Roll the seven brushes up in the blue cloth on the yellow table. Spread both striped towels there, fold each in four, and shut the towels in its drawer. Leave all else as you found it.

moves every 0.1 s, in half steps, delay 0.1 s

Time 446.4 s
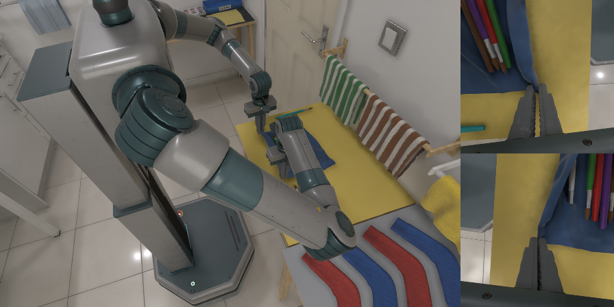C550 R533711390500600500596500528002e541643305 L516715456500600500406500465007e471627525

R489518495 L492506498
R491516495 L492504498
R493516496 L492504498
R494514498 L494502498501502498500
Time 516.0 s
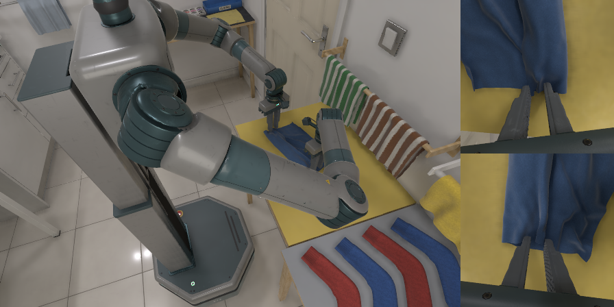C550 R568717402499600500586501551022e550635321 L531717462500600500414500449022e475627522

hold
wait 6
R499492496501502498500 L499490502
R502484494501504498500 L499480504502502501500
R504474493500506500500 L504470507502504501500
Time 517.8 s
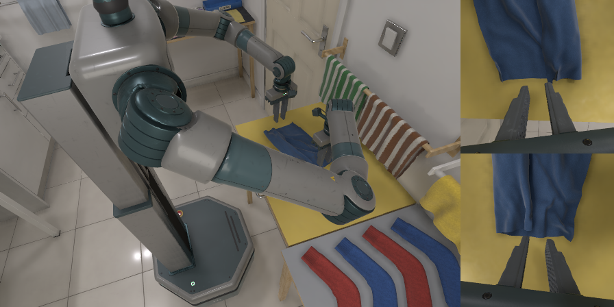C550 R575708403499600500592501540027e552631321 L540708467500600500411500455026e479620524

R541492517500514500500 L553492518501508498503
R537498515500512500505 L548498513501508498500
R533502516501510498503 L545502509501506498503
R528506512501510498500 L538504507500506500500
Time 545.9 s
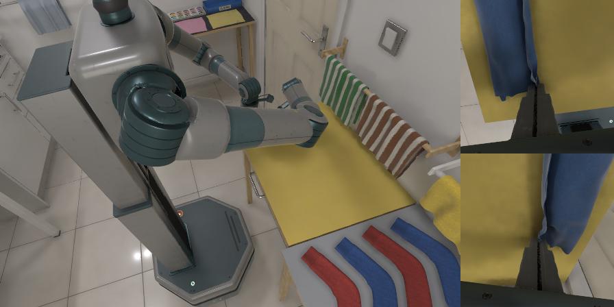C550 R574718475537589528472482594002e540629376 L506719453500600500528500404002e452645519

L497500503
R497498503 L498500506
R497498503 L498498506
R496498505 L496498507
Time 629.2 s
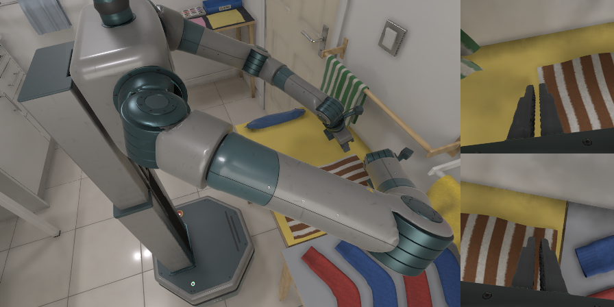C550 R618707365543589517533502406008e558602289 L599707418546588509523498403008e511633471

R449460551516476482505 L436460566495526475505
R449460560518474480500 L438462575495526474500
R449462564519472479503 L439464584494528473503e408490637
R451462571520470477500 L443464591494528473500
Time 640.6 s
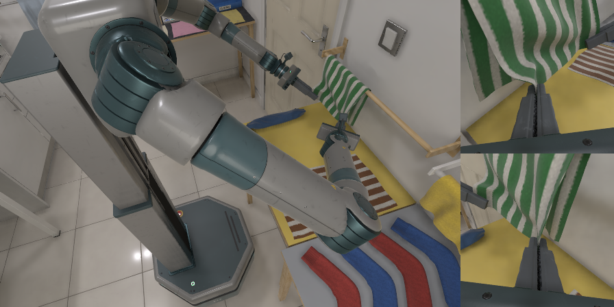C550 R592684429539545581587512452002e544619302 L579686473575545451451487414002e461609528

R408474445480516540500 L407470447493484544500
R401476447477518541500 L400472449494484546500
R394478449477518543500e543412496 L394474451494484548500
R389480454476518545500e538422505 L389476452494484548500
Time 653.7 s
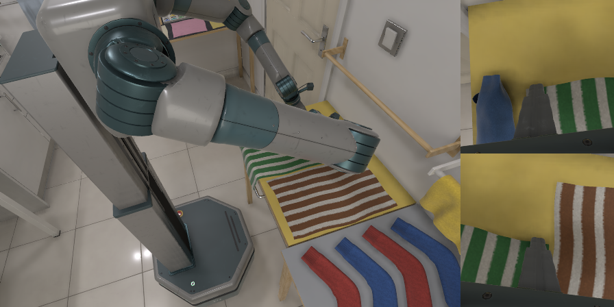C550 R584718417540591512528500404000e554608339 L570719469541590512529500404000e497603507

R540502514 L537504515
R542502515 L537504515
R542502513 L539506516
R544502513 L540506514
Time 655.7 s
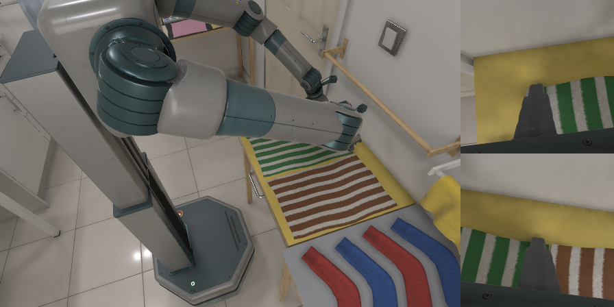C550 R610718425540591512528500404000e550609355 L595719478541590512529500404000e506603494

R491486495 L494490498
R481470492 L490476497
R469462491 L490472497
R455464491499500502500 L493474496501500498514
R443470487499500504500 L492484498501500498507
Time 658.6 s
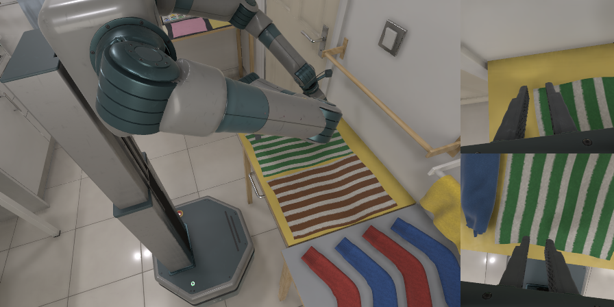C550 R510704440507600501528499404025e542614366 L593711480547587514529500404028e502600503

R452518563498500508503e456510562
R466518559500500508500 L499498498
R474516551
R485510535
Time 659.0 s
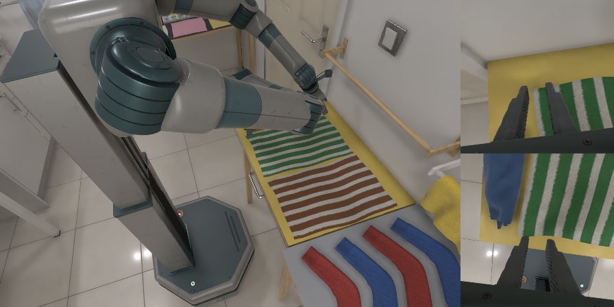C550 R501707450502600500528499404028e535616377 L593711480547587514529500404028e502600503

hold
hold
hold
R499500498500500500500
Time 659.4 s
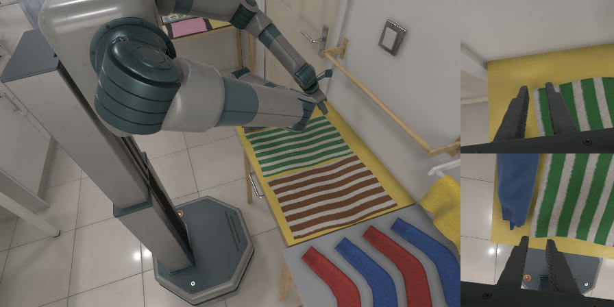C550 R500708455501600500528500404028e531617380 L593711480547587514529500404028e502600503

hold
R499498498
R499500498 L499498498
R501510498 L499504498
R500522500 L501512498
R500536500 L501520498501500498500
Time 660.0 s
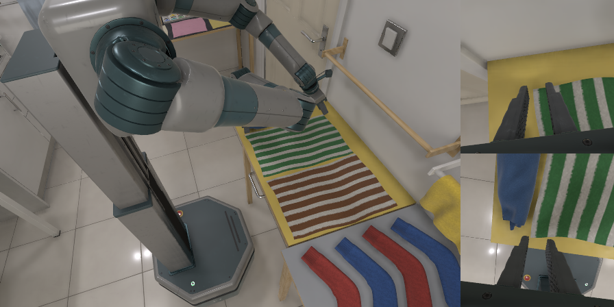C550 R500709455501600500528500404028e531618380 L593712480547587514529500404028e502600502

R500544500 L502524499
R501544498502498501500 L501526498
R501540498 L502522499
R501528498
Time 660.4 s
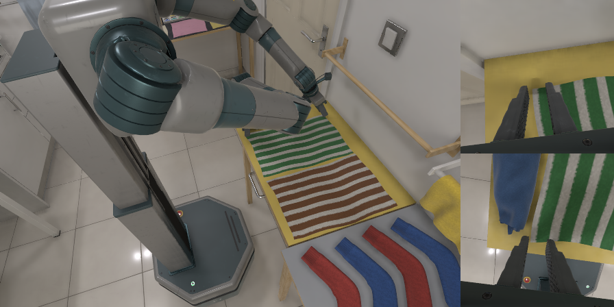C550 R500715455500600500529500404028e528620380 L594715480548587514529500404028e502603500

hold
R498504499500500500500
hold
hold
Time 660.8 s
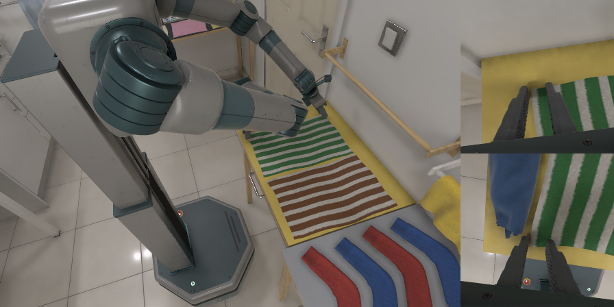C550 R500719455500600500529500404028e527622380 L594717480548587514529500404028e502604499

R499498498 L499498498
hold
R499500498 L499500498
R499502498 L501502498
R499504498 L502504501
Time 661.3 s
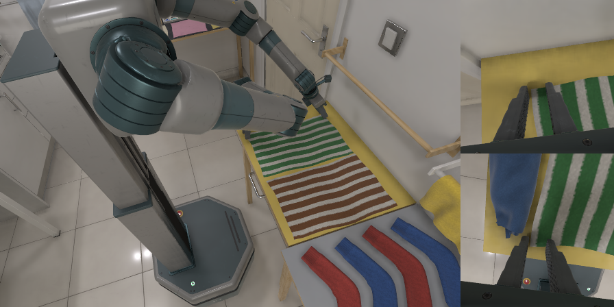C550 R500719455500600500529500404028e527622380 L594717480548586514529500404028e502604499

R499506498 L502506499
R499506498 L502506499
R499506498500500500495 L502506499500500500495
R499506498
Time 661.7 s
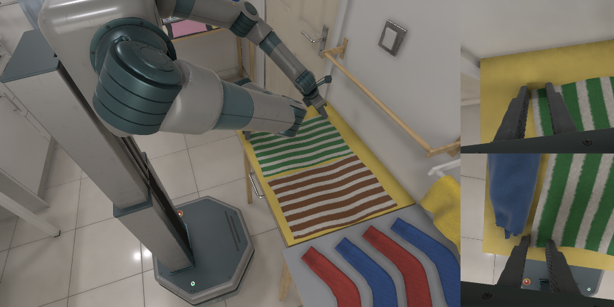C550 R500720455500600500529500404028e526623380 L595718480548586514529500404028e502605498

R501506498500500500494 L502508501500500500495
hold
R501504498 L498508499
hold
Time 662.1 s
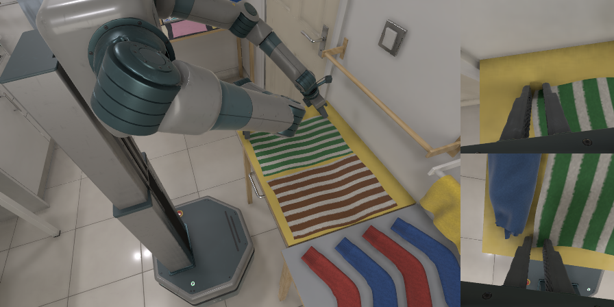C550 R500720455500600500529500404019e526623381 L595718480548586514529500404019e503606497

R501502498502500501494 L498508499500500500494
hold
R501504496502500501495 L497506497500500500495
hold
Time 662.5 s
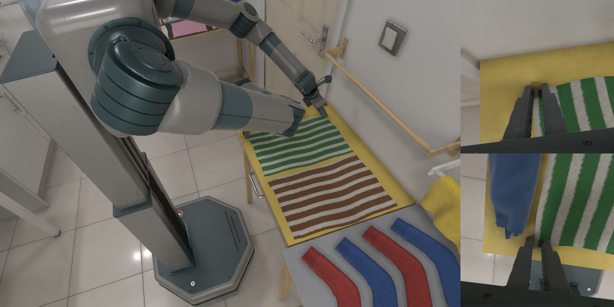C550 R500720456500600500529500404015e526623381 L595718480549586514529499404015e502606497

R501504496500500500496 L495508496499500502494
hold
L494508498499500502494
L494508498501500502494
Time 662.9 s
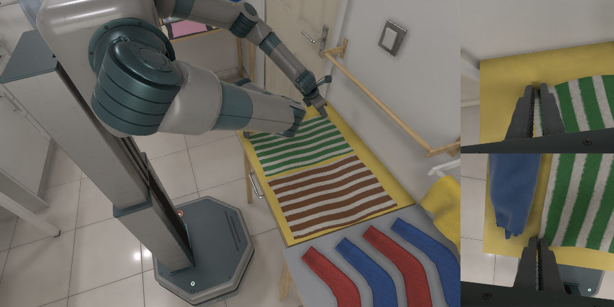C550 R500720456500600500529500404005e526623380 L595718480549586514529499404011e502606497

L494508498502500501495
R503504497
hold
L494510498499500502500
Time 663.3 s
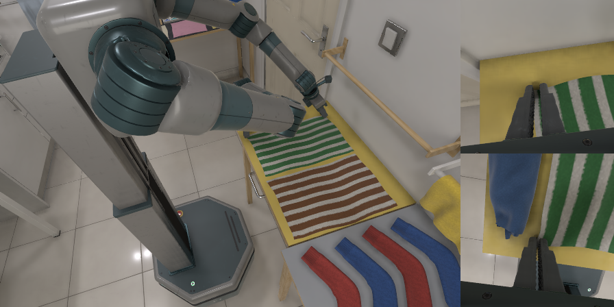C550 R500720456500600500529500404005e526623380 L595718480549586514529500404011e502606497

hold
hold
L494508498
hold
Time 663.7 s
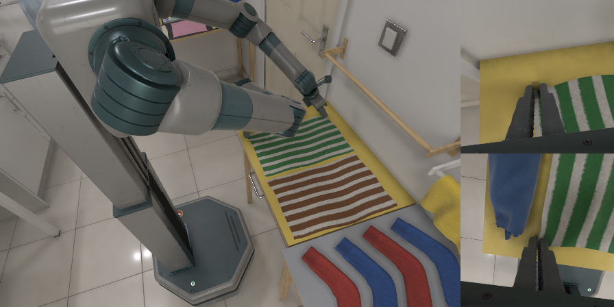C550 R500720456500600500529500404005e526623380 L595718480549586514529499404011e502606498

L494510498
hold
R501502498
hold
R501504498
R501504496500500500495
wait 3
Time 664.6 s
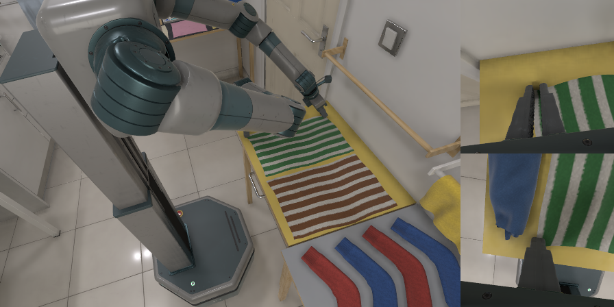C550 R500720456500600500529500404000e526623380 L595718480549586514529499404011e502606498

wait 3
R499496498 L494506498
R499488496500500500517 L492502498
R502486494 L492498498
R503484490500500500529 L492496498
R504484487 L492492498
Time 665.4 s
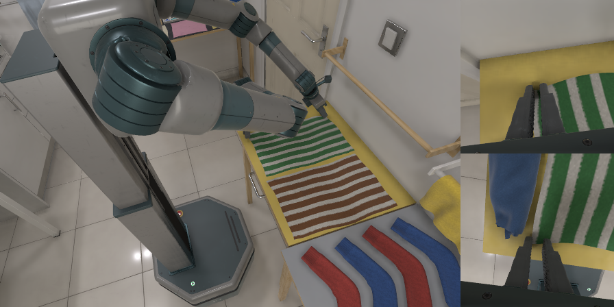C550 R500719455500600500529500404031e527622380 L595718480549586514529499404006e502606498

R505486485500500500517 L494488498
R505486485 L495486496
R504488487 L497486497
hold
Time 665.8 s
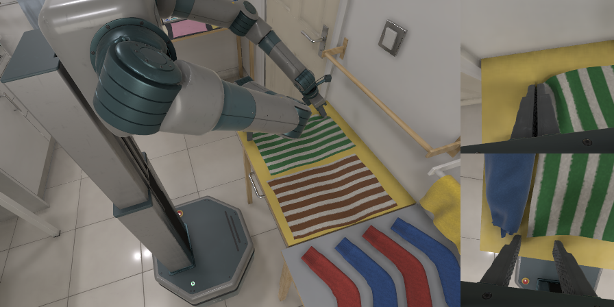C550 R501717453500600500529500404052e529622378 L594717480548586514529499404003e502605499

L499492498
R499496496
hold
hold
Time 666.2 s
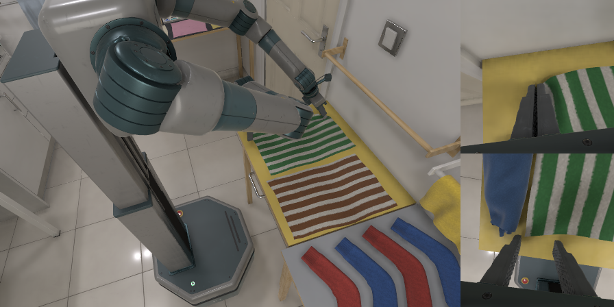C550 R502716453500600500529500404052e530621377 L594716480548586514529499404003e502604500

hold
R505502497500500500497
R514504496500500500493
R522508496
R526508495500500500497
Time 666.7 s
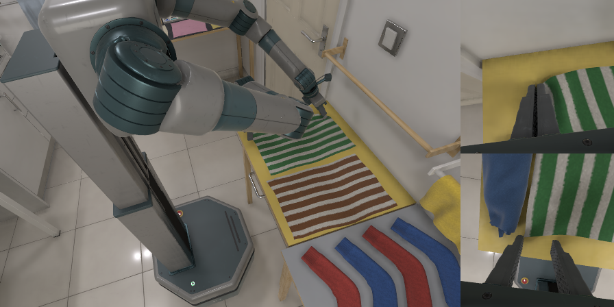C550 R502716453500600500529500404045e530621377 L594716480548586514529499404003e502604500

R524510497
R518512497
R509510497
hold
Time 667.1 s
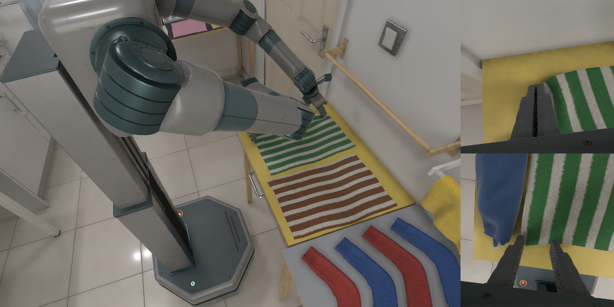C550 R506718452500600500529500404042e530621376 L594716480548586514529499404003e502604500

hold
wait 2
R499500498
R499502498
R499504498
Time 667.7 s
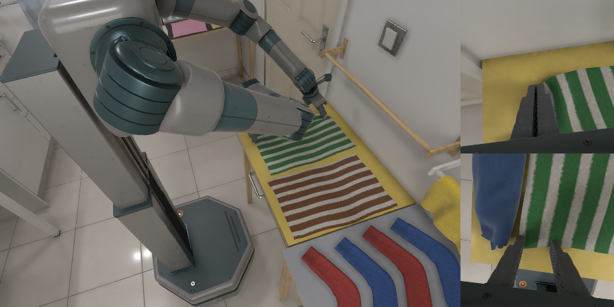C550 R507719452500600500529500404042e530622376 L594716480548586514529499404003e502604500

R499506498
R498506499
R498506499
R499508498500502500494
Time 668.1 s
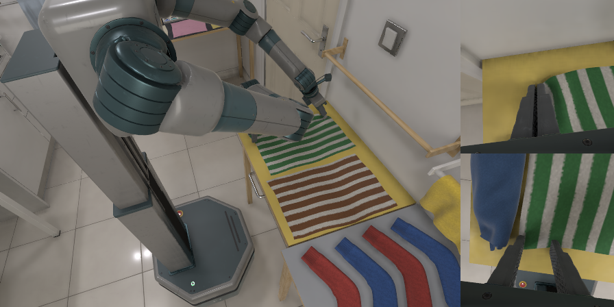C550 R507720452500600500529500404042e530622376 L594716480548586514529499404003e502604500

R499506498
hold
R499504496500500500500
R499504496500500500495
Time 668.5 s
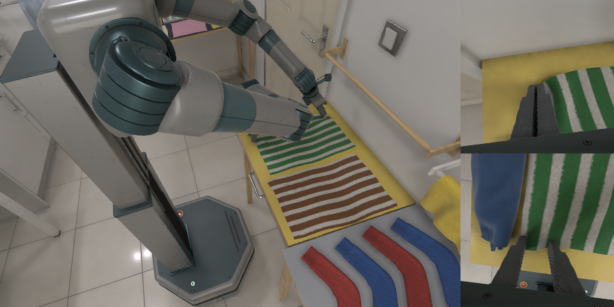C550 R507720452500600500529500404036e529622376 L594716480548586514529499404003e502604500

hold
hold
hold
R499504496500500500494
hold
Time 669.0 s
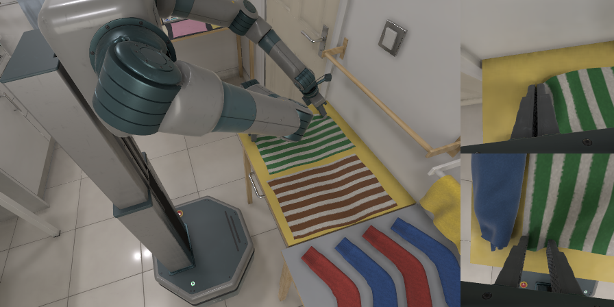C550 R507720452500600500529500404026e530622376 L594716480548586514529499404003e502604500

hold
hold
R499504496500500500495
hold
hold
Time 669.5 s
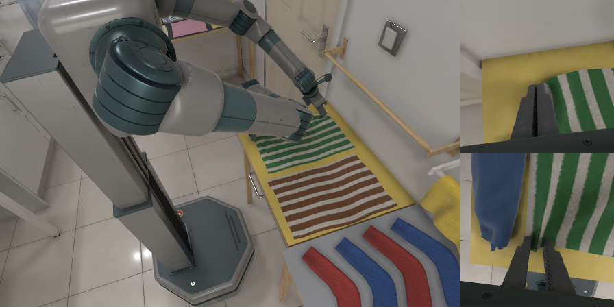C550 R507720452500600500529500404021e530622376 L594716480548586514529499404003e502604500

hold
R499504496500500500494
hold
hold
hold
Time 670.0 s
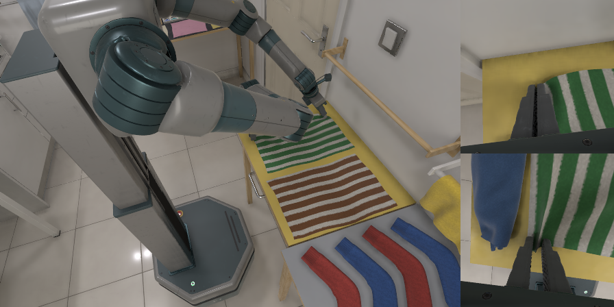C550 R507720452500600500529500404015e530622376 L594716480548586514529499404003e502604500

R499504496500500500495
hold
hold
hold
R499504496500500500497
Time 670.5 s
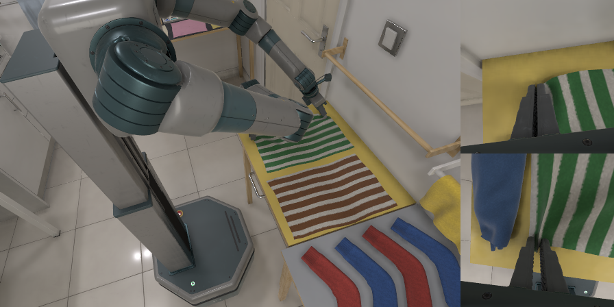C550 R507720452500600500529500404010e530622376 L594716480548586514529499404003e502604500

hold
hold
hold
R499504498500500500495
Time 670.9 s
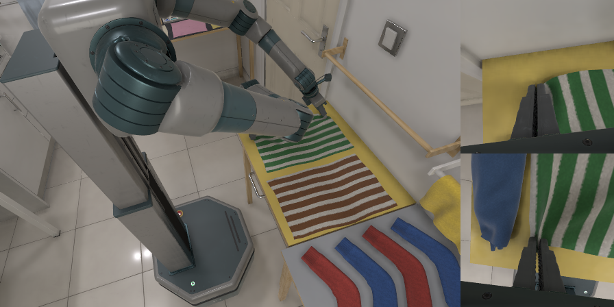C550 R507720452500600500529500404005e530622376 L594716480548586514529499404003e502604500

hold
hold
hold
hold
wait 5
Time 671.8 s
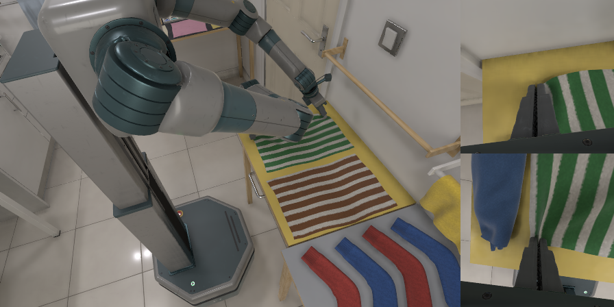C550 R507720452500600500529500404003e530622376 L594716480548586514529499404003e502604500

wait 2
R499494496 L499488498
R499484496 L499478496501500498500
R502470494 L502466494501500496500
R502458492 L502458492502500494500
R504450487 L504450487502500494500
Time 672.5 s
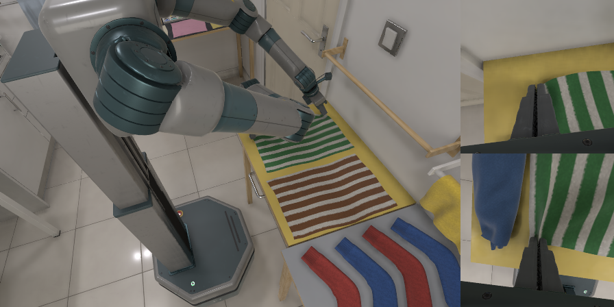C550 R507717452500600500529500404003e531621375 L594713480549586514529499404003e501603502

R503446482 L507446483504500493500e505476510
R503444476 L512444474504500493500
R507442471 L516446467504500493500
R508444465498502499500e537472476 L518450460502500492500
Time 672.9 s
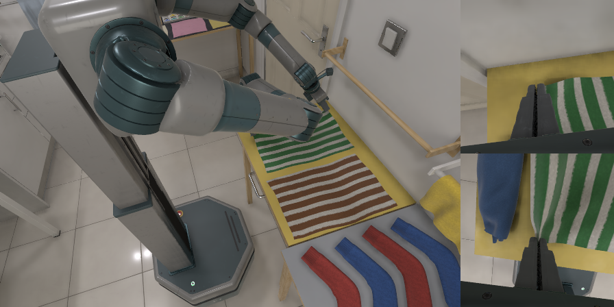C550 R508709450500600501529501404003e536618372 L596705477552584516529500404003e502599504

R509448457 L520454454502500492500
R510454453 L521460450502500492500
R511462449 L522466448502500492500
R513470450 L519474449502500492500e522500469
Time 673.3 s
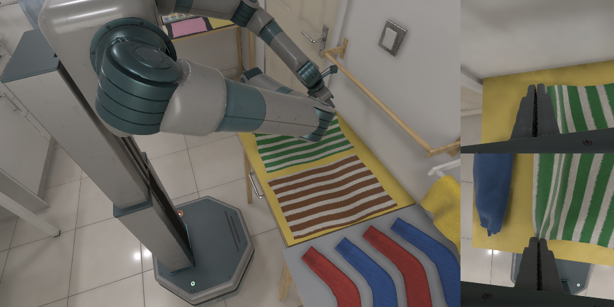C550 R509702444500600500528500404003e541615368 L599699471555582516529500404003e503598502

R514478452 L518482453
R513486458 L515486457502500494500
R509490463 L510492466
R506494475 L506494475501500496500
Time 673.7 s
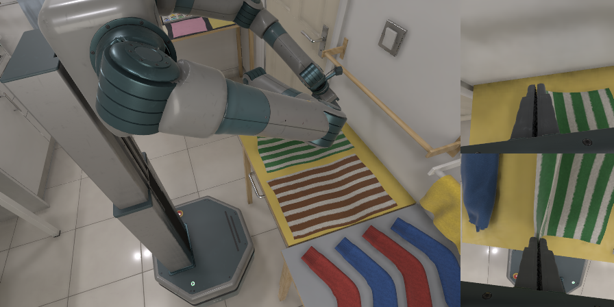C550 R512698437500600500528500404003e545613360 L602696464558580517529500404003e507598498

hold
hold
hold
hold
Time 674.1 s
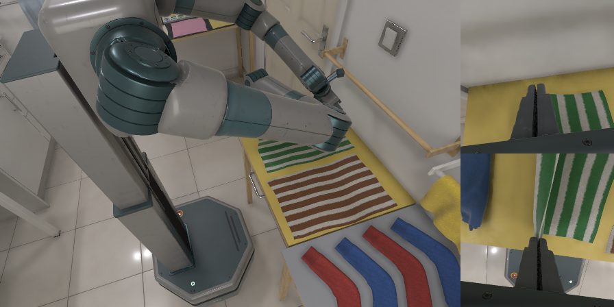C550 R513698434500600500528500404003e546613359 L603696461559579518529500404003e507599497

hold
R500498492504500501500 L503498490502500501500
R503498484506500502500 L505498485504500501500
R505500476511500503500 L508500475
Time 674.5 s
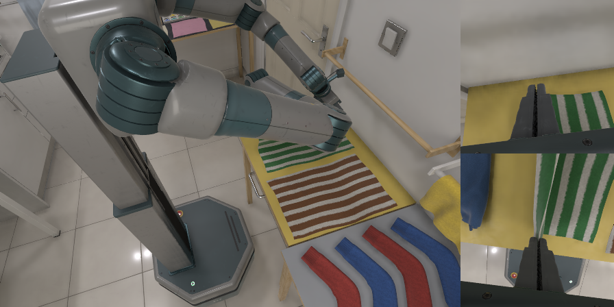C550 R513698434500600500528500404003e546613358 L603696461559579518529500404003e507599496

R507502471513500504500 L510500467506500502500
R506506466517500505500 L512504462506500502500
R507510464517500505500e515504423 L512508460508500500500
R507516462519500506500 L512512460510500501500
